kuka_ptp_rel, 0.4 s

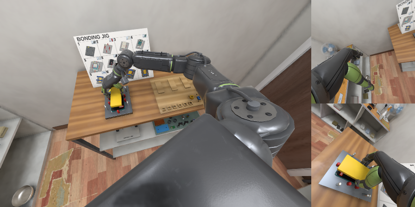R joints 66 38 -72 89 84 -57 -21, 525 -92 89, 0 0 -100, 42 91 0, 51, tips 16 11 125, 23 77 125, 6 77 125, -10 43 56, -22 42 51. L joints 126 70 -74 101 92 -105 31, 403 371 477, 0 0 -100, -100 0 0, 96, tips 15 12 123, 21 -106 124, 4 -106 125, -13 -107 122, -28 -104 102. Torso joints 424. Base. Head -37 56. Camera 80 -40 581, 44 -33 -83, -60 -80 0

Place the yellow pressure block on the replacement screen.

R: PTP_REL {A1 -1.47, A2 -2.59, A3 -0.20, A4 -5.12, A5 0.92, A6 0.74, A7 -5.53}
R: GRIP(36.6)
L: PTP_REL {A1 0.01, A2 0.06, A3 0.01, A4 0.01, A5 0.01, A6 0.00, A7 -0.03}
